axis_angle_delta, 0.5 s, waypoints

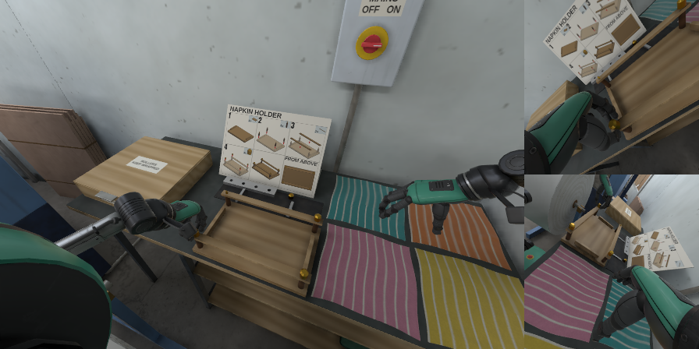R 533 -180 169, 1 0 -100, 9 100 0, 96, tips 15 -12 123, 21 106 124, 4 106 125, -13 107 122, -28 104 102. L 347 346 98, -1 3 -100, -100 0 1, 20, tips 15 -29 124, 24 -64 125, 6 -65 125, -10 -41 63, -21 -39 56. Base. Head 22 38. Camera 99 32 602, 70 30 -65, 37 -93 -2

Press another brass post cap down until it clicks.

right position: 0.0 0.0 0.0; thumb: 0.0 0.0 0.0; index: 0.0 0.0 0.0; middle: 0.0 0.0 0.0; ring: 0.0 0.0 0.0
left position: 0.0 0.0 0.7; rotation: -0.93 -0.36 0.02 0.5; thumb: 0.0 0.0 0.0; index: 0.0 -0.1 0.0; middle: 0.0 0.1 0.0; ring: 0.0 0.1 0.3; little: 0.0 0.0 0.2
base: 0.0 0.0 0.0
head: 0.2 -0.2
